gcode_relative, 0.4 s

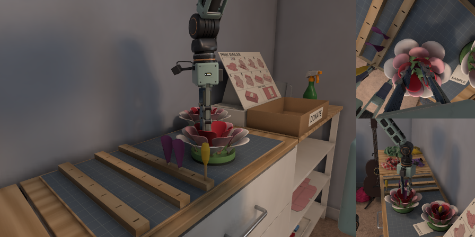R 497 -165 916, -2 1 -100, 77 -64 -2, 30. Base. Camera 75 369 1108, 69 -68 -25, -71 -70 -3

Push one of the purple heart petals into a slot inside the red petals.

G91 G1 X0.8 Y-0.1 Z-1.6 A-0.2 B0.3 C0.0 S29.2
